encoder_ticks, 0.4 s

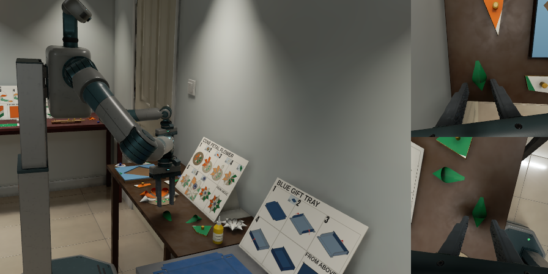R joints 31 61 -67 124 -132 85 143, 394 -362 61, 1 -12 -99, -99 -13 1, 47. L joints 33 31 -33 85 39 -95 126, 638 322 59, 9 2 -100, -98 -19 -9, 47. Torso joints 833. Camera -122 -1799 758, 42 87 -25, 91 -41 7
2404,2748,1291,3455,545,3019,3675,47,2424,2398,1673,3018,2487,968,3483,47,833

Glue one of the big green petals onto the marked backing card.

2401,2747,1291,3448,539,3013,3677,47,2423,2398,1673,3018,2487,968,3483,47,833
